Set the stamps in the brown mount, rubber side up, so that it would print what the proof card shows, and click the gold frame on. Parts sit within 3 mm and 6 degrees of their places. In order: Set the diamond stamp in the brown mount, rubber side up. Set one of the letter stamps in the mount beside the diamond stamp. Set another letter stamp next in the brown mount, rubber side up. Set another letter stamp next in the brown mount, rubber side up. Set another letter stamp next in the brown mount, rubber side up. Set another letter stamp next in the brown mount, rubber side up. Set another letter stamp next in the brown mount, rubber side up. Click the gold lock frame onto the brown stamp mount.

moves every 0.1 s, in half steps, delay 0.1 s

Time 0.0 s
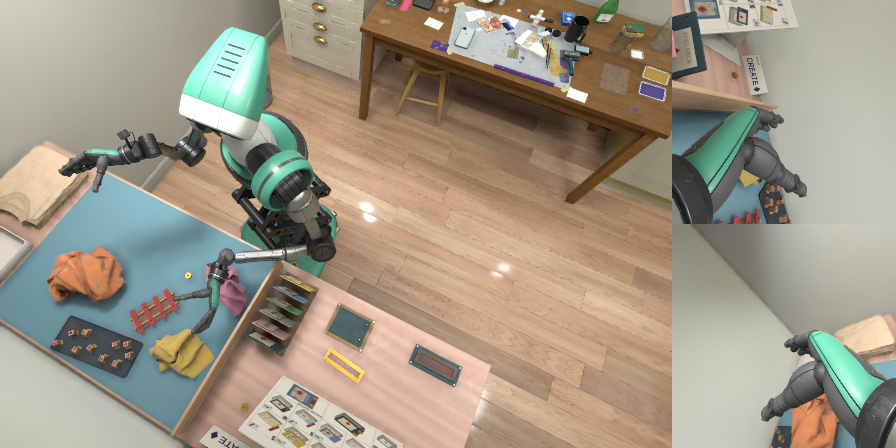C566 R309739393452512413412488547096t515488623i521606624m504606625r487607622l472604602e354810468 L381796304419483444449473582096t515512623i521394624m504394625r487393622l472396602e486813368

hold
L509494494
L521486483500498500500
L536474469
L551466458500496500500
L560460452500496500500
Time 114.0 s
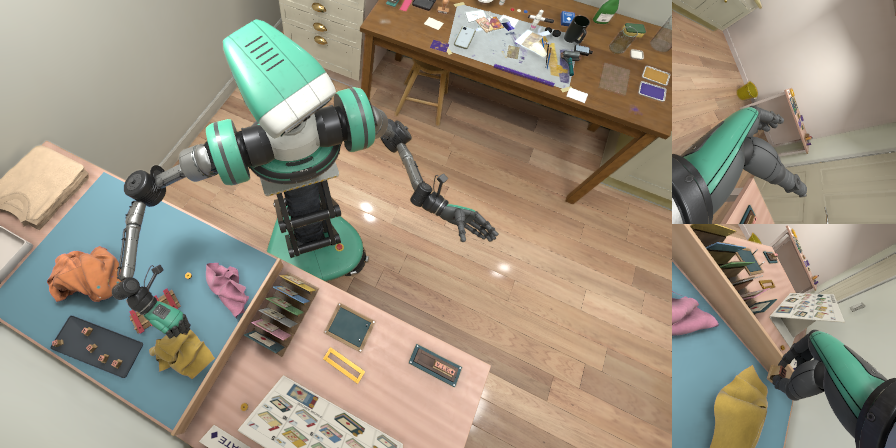C566 R377803294504593465594485470004t516533624i517560625m507545563r490543556l478542551e346761398 L608764356528483406407473477096t515512623i521394624m504394625r487393622l472396602e557794472

R500498500
hold
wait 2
B501501502
B504503510
B508505521
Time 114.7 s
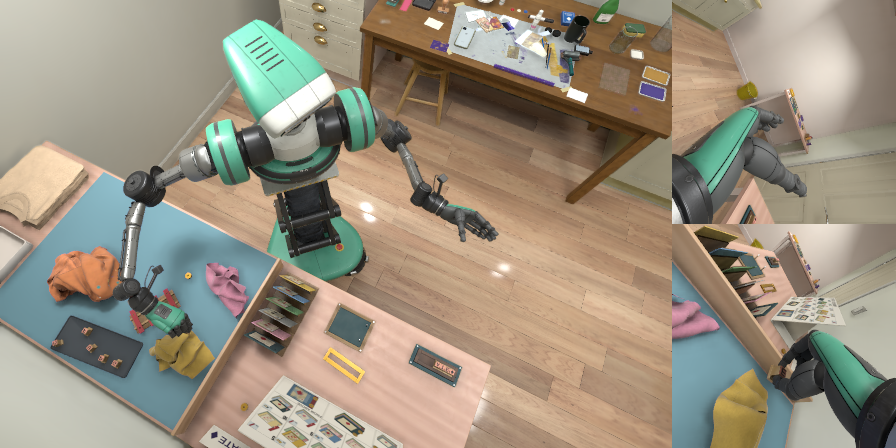C566 R379803294505594465595485472004t516533624i517560625m507545563r490543556l478542551e346761397 L608764356529483406407473477096t515512623i521394624m504394625r487393622l472396602e558794472

B512508532
Rt503517494i501484494 B516512542
B519515551
B522517560
R502498501499500502500 B525519567
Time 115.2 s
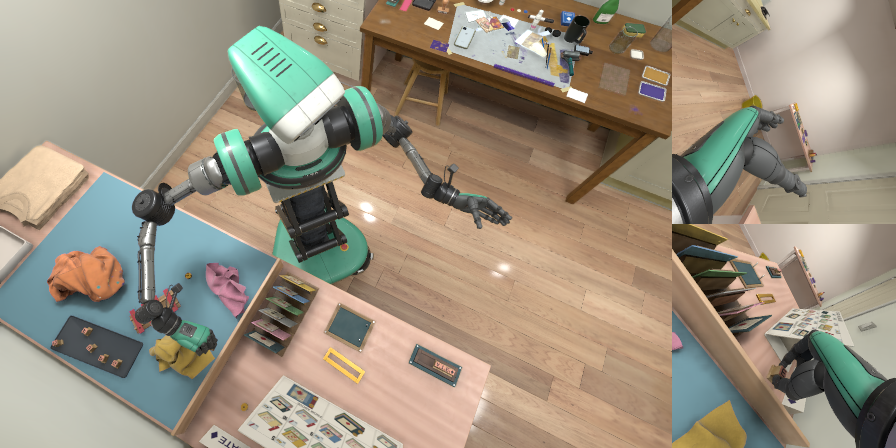C566 R404803279509594466597484484004t517533624i516560625m507545563r490543556l478542551e359761378 L624764370540483410410473465096t515512623i521394624m504394625r487393622l472396602e559794479

B527521573
R503500499 B528523577
B529524580
B530524581
B529523581
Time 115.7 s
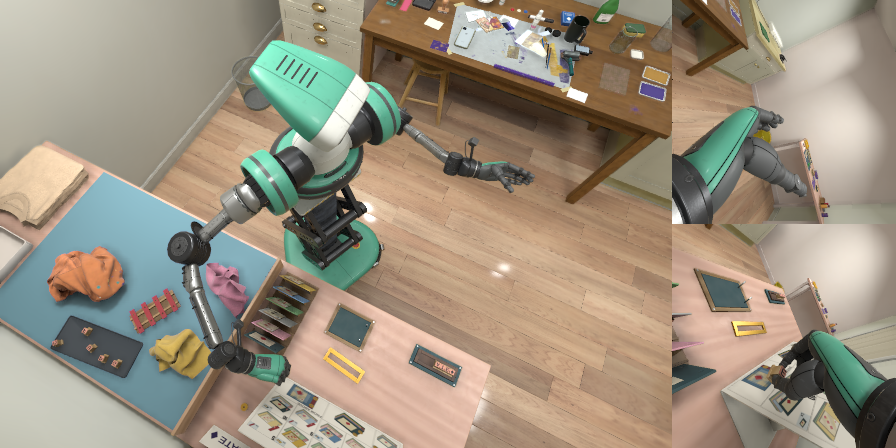C566 R465803260518593469598485511004t517533624i516560625m507545563r490543556l478542551e395761343 L652764406563483424423473442096t515512623i521394624m504394625r487393622l472396602e560794494

B528523579
B527522575
Rt500517494 B526520570
B523518563
B521516555
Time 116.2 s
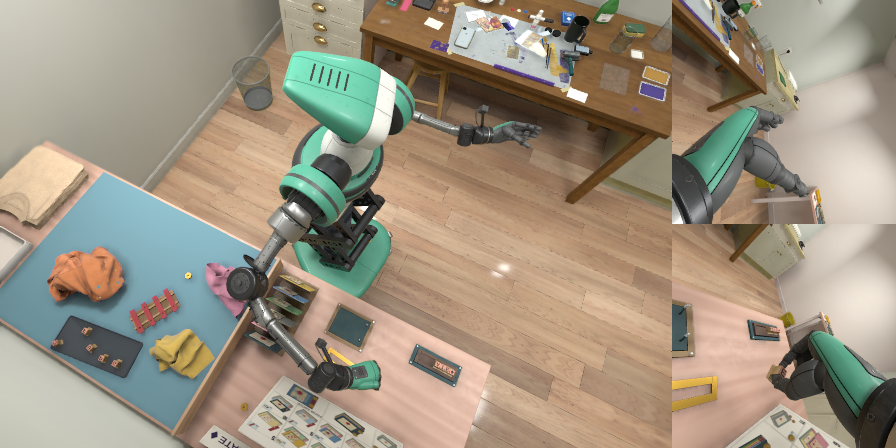C566 R531803258526594475591485538004t517533624i516560625m507545563r490543556l478542551e440761317 L670764451582483445442473423096t515512623i521394624m504394625r487393622l472396602e557794509

B518513547
B514510537
B509507526
B506504515
hold
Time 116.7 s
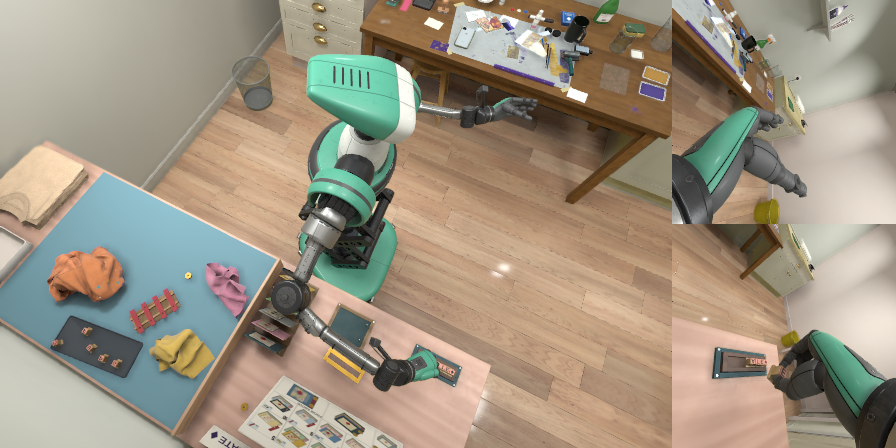C566 R568803265529594480584485552004t516534624i516560625m507545563r490543556l478542551e469761309 L674764478589483459455473415096t515512623i521394624m504394625r487393622l472396602e553794517

hold
hold
hold
hold
R507496497500496500500
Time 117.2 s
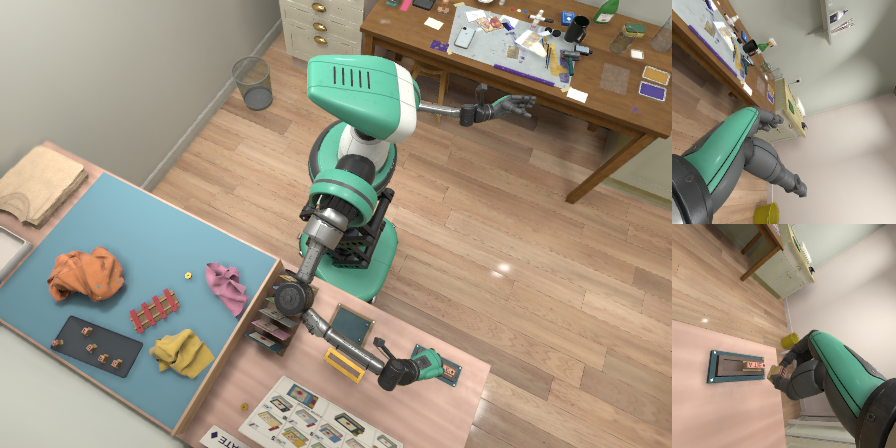C566 R570803265530593480584485553004t516533624i516560625m507545563r490543556l478542551e470761309 L674764480590483460456473414096t515512623i521394624m504394625r487393622l472396602e553794518

R510496492500492500500
R513520495498486499500
R513550502498480499500
R509566516498472496500
R503568527499464494500
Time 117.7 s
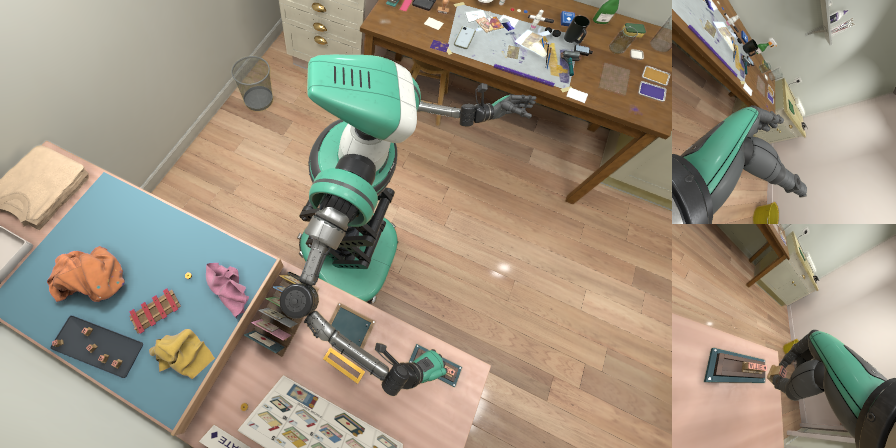C566 R572808265532593483578485561004t516534624i516560625m507545563r490543556l478542551e475759306 L674764480590483460456473414096t515512623i521394624m504394625r487393622l472396602e553794518

R501576527499462497500
R501576520498464499500
R513558514501466503500
R526534511501472506500
R527526507500480507500
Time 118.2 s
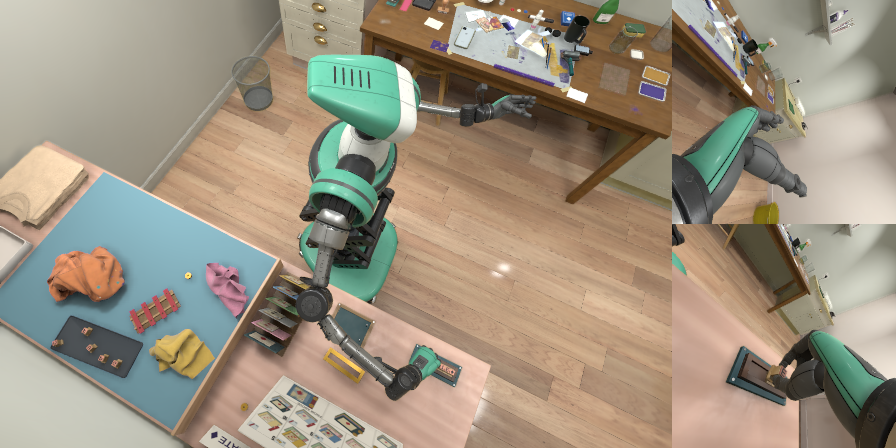C566 R574826271538592494554484583004t516534624i516560625m507545563r490543556l478542551e486769307 L674764480590483460456473414096t515512623i521394624m504394625r487393622l472396602e553794518

R519530504499488504500t500517494
R509520501
hold
hold
R500500500
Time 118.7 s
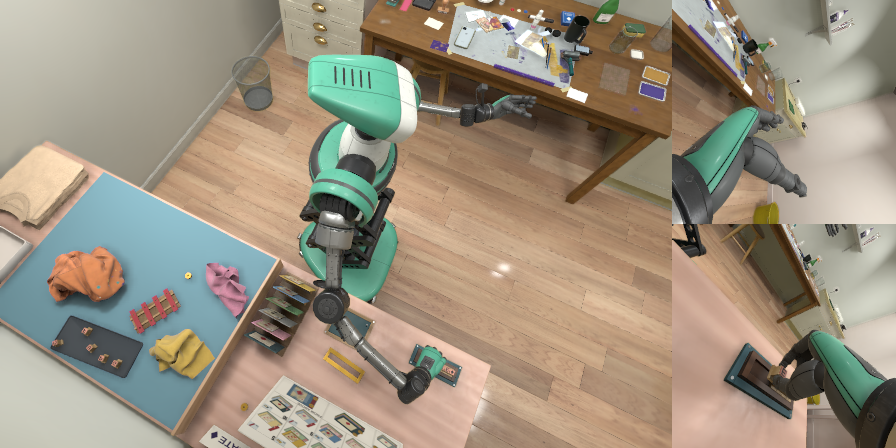C566 R578832272535594497545485588004t516534624i516560625m507545563r490543556l478542551e496773307 L674764480590483460456473414096t515512623i521394624m504394625r487393622l472396602e553794518

R502500501499500502500
R504506498495494504500
R508510496491488506500
R507508497492490504500
hold
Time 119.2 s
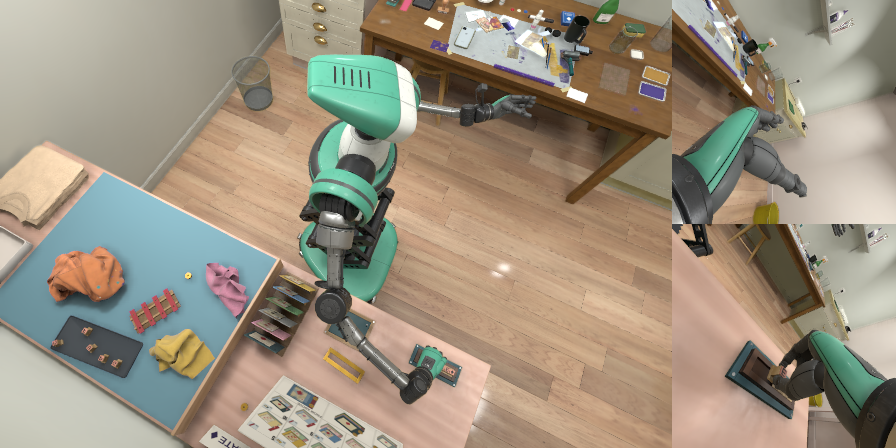C566 R579833272533594496542489590004t516534624i516560625m507545563r490543556l478542551e499773307 L674764480590483460456473414096t515512623i521394624m504394625r487393622l472396602e553794518

hold
hold
hold
R501502498502500501500
R501504498502498501500
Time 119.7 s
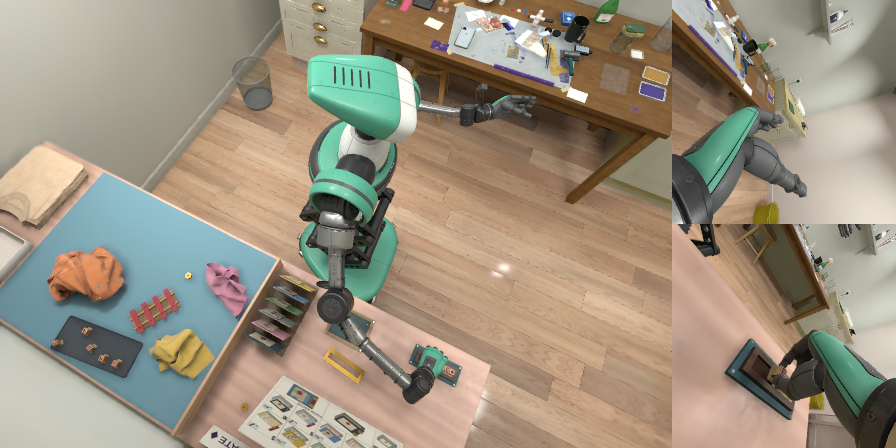C566 R579833271533594495541491591004t516534624i516560625m507545563r490543556l478542551e499773307 L674764480590483460456473414096t515512623i521394624m504394625r487393622l472396602e553794518

R503504499
R500506500
R500508500
R500508500
R502504501
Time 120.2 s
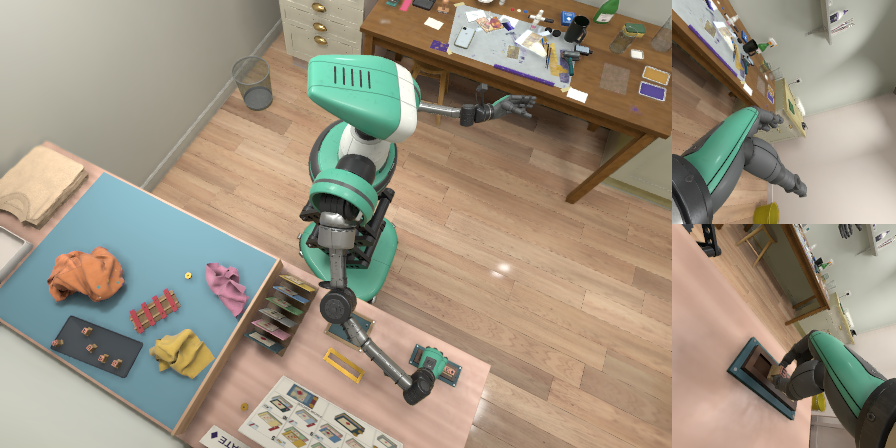C566 R579835271532595496540491591004t516534624i516560625m507545563r490543556l478542551e501773307 L674764480590483460456473414096t515512623i521394624m504394625r487393622l472396602e553794518

R500502500
hold
hold
R503502499
R506504499499502497500t500513496i502488496
